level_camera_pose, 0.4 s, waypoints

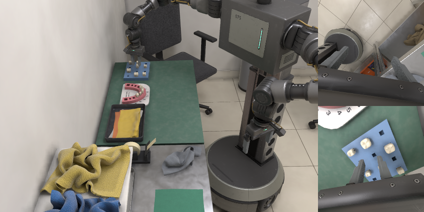R -189 1007 1681, -1 100 0, -94 -1 34, 31. L 361 947 894, 0 100 1, -89 0 -45, 108. Base. Camera 1096, -3 63 78, 100 5 0
R453752670499600500406499534031 L590737474500600501411500455108 B500500500

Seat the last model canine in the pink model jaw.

R452753685499600500401499511031
